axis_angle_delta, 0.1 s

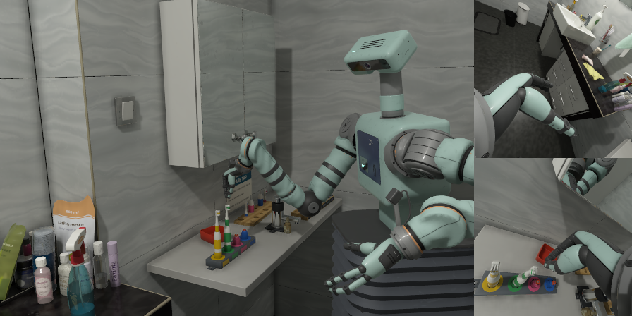R 508 -231 981, 16 10 -98, 52 -86 0, 0, tips 11 34 104, 14 43 105, 6 37 55. L 297 456 1033, 63 -68 -37, -52 -73 45, 81, tips 13 10 103, 18 -89 104, 3 -89 105. Base. Camera 509 1225 1401, -3 -98 -19, -100 3 -3

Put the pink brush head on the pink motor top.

right position: -2.3 -4.3 1.6; rotation: 0.26 -0.76 0.60 2.5; gripper: 0.9; thumb: 0.1 -1.1 0.1; index: -0.1 1.2 0.0; middle: 0.0 -0.1 0.7
left position: -0.2 0.1 0.0; rotation: -0.31 -0.95 0.05 0.1
base: 0.0 0.0 0.0
